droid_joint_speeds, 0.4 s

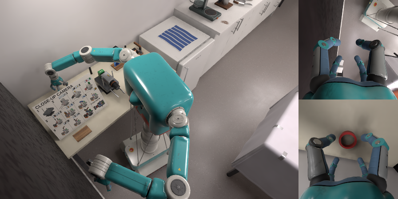R joints 51 60 -57 44 85 -76 7, 510 -574 865, -1 0 -100, 97 -26 -1, 80, tips 0 -47 123, 47 0 123, 0 47 123, -46 0 123. L joints 86 73 -68 105 -76 95 -55, 442 301 1131, 0 0 -100, -29 -96 0, 53, tips 0 33 123, 33 0 123, 0 -33 123, -33 0 123. Torso joints 510. Base. Camera 404 531 2064, -31 -46 -83, -86 51 4

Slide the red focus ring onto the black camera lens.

[-0.02, -0.04, 0.00, -0.07, -0.01, 0.03, -0.04, 0.36, 0.000, 0.000, 0.000, 0.000, 0.000, 0.000, 0.000, 0.000, 0.000, 0.000, 0.000, 0.000, 0.00, 0.00, 0.00, 0.00, 0.00, 0.00, 0.00, 0.58, 0.000, 0.000, 0.000, 0.000, 0.000, 0.000, 0.000, 0.000, 0.000, 0.000, 0.000, 0.000, 0.000, 0.000, 0.000, 0.000]
